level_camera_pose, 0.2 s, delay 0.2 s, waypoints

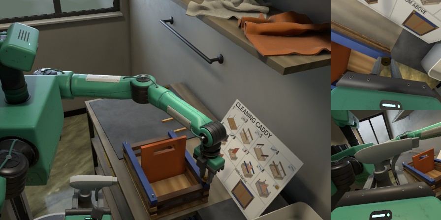R -193 706 612, -18 1 98, 97 17 18, 51. L 174 888 851, -1 100 1, 62 1 -79, 26. Base. Camera 1018, 2 57 82, 100 -3 0
R452676403482501598597517518051 L544722463499600501562501421026 B500500500

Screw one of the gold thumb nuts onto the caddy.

R452676403482501598597517518046 L544722463499600501477501403000
